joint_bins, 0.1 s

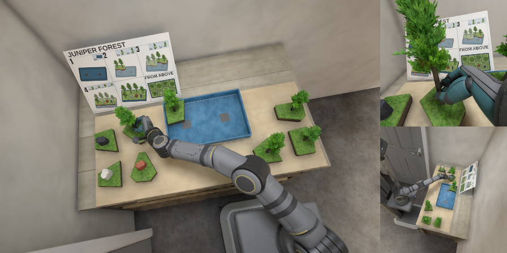R joints -30 70 36 55 68 -27 -26, 571 518 93, 20 77 -61, 97 -26 0, 7, tips 12 28 104, 17 47 105, 3 47 105. Torso joints 499. Base. Camera 181 282 961, 37 1 -93, -15 -99 -7

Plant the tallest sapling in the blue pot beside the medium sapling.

128 127 129 127 131 128 124 0 128 129 127 128 127 128 128 128 128 128 128 128 128
